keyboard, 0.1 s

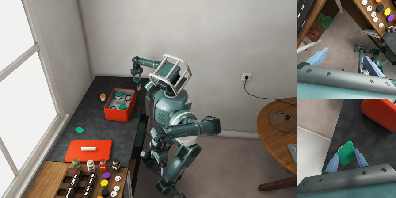R -136 1213 2021, 0 100 -1, -87 0 -49, 47. L 28 983 804, 0 100 0, -39 0 92, 110. Base. Camera 1351, -1 58 81, 100 2 0

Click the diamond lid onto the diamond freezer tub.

R> d4 f13 w7 e2 x10
